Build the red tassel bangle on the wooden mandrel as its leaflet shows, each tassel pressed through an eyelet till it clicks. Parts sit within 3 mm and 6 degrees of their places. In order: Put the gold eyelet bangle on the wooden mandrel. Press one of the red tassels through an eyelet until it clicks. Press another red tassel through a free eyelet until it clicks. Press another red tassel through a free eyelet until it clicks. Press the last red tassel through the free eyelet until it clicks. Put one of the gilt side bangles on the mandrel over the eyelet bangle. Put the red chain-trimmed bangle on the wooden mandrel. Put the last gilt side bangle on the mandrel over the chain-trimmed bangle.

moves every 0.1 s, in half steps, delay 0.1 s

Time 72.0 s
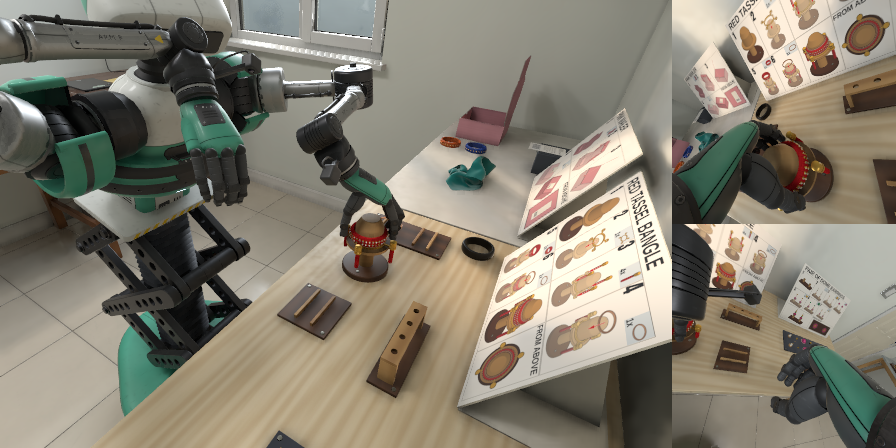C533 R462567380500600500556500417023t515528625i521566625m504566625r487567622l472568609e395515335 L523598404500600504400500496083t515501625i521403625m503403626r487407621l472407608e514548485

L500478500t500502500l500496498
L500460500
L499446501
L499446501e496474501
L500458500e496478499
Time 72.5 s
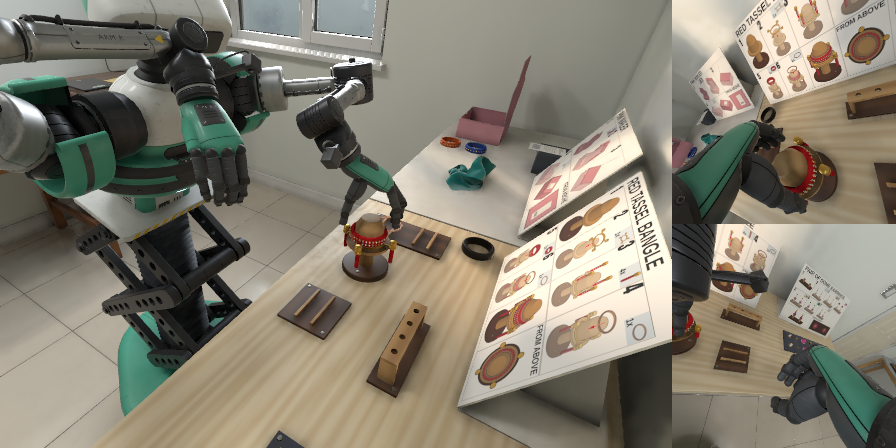C533 R462567380500600500556500417023t515528625i521566625m504566625r487567622l472568609e395515334 L523590404500600503400500496087t514504625i521402625m503402626r487402621l472402605e514545485

L500474500e497484500
L500488500
hold
hold
hold
L504504513500502500500t501499500i500503500m501502500r500504500l500498499
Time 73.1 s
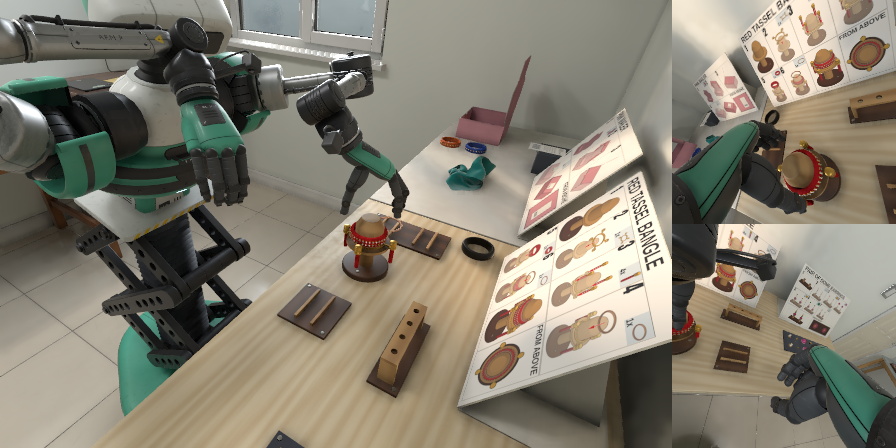C533 R462567380500600500556500417023t515528625i521566625m504566625r487567622l472568609e395515335 L523585404500600504400500496087t514504625i521402625m503402626r487402621l472402605e513542486

L512512525500506500500t501497500i500504500m501504500l500499500
L520520545500514500500
L526526562499524501500m500501500l500504502
L533530575497530500500t500493501i500505501m500502500
L535534579497534500500t500501500i500501500m499500500l500502501
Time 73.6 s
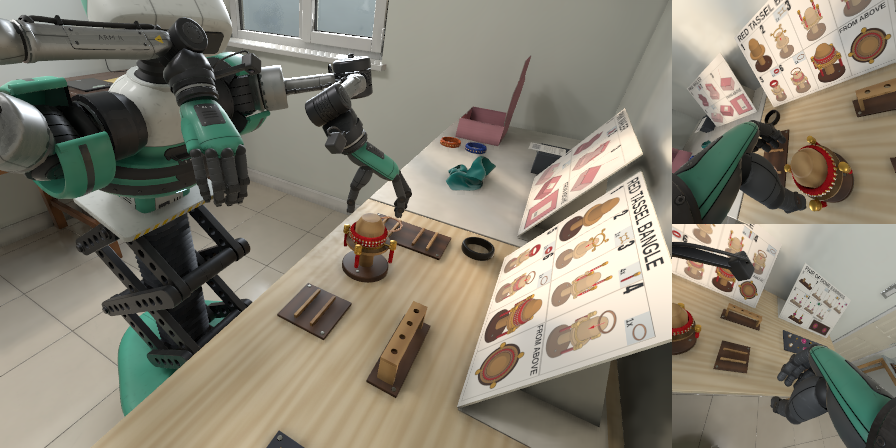C533 R462567380500600500556500417023t515528625i521566625m504566625r487567622l472568609e395516334 L527589412500600503400500505080t515501625i521406625m504406626r487405621l472402605e513545497

L533536577497536500500t500495500i500503500m500502500l500501501e467524619
L533538575497536500500t500490500i499505500m500503500
L532538573497534500500t500502499i500498500m500499500
L530540572499532501500m500498500
L527534561499526501500
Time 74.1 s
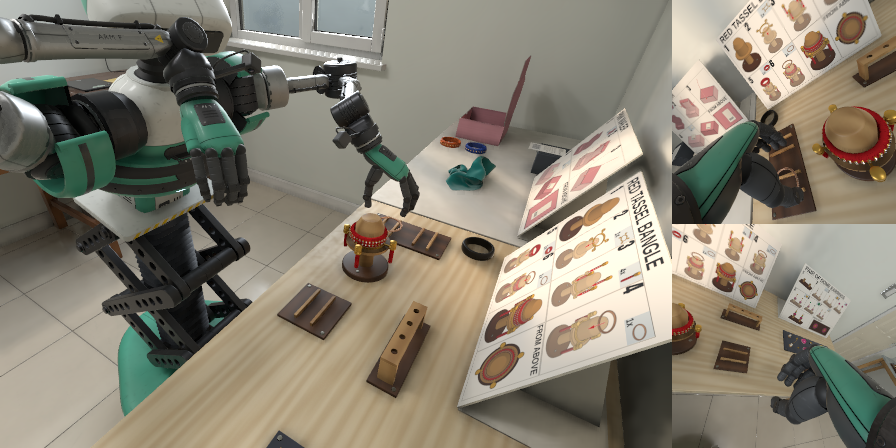C533 R462567380500600500556500417023t515528625i521566625m504566625r487567622l472568609e395515334 L535599431501600501407500535069t515493625i521411626m504408626r487406621l472405607e505552525

L522532549499520501500
L514526534500512500500
L509520520499508499500
L504512507
hold
